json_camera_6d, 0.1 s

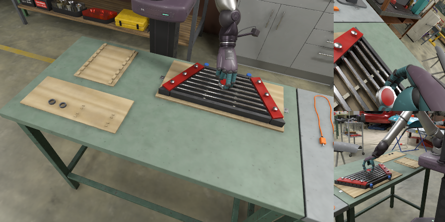R 237 -119 864, -4 63 77, 2 77 -63, 41, tips 15 18 124, 24 73 125, 6 75 125, -10 43 56, -22 42 51. Base. Camera 1525, 4 -63 -77
{"arm": {"position": [0.237, -0.119, 0.864], "rotation": [0.999, 0.012, 0.043, 0.018, 0.772, -0.635], "gripper": 0.041, "thumb": [0.015, 0.018, 0.124], "index": [0.024, 0.073, 0.125], "middle": [0.006, 0.075, 0.125], "ring": [-0.010, 0.043, 0.056], "little": [-0.022, 0.042, 0.051]}, "base": [0.000, 0.000, 0.000]}

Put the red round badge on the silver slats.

{"arm": {"position": [0.238, -0.115, 0.870], "rotation": [0.999, 0.011, 0.043, 0.018, 0.772, -0.635], "gripper": 0.026, "thumb": [0.016, 0.036, 0.120], "index": [0.023, 0.065, 0.124], "middle": [0.006, 0.066, 0.123], "ring": [-0.010, 0.043, 0.056], "little": [-0.021, 0.041, 0.052]}, "base": [0.000, 0.000, 0.000]}
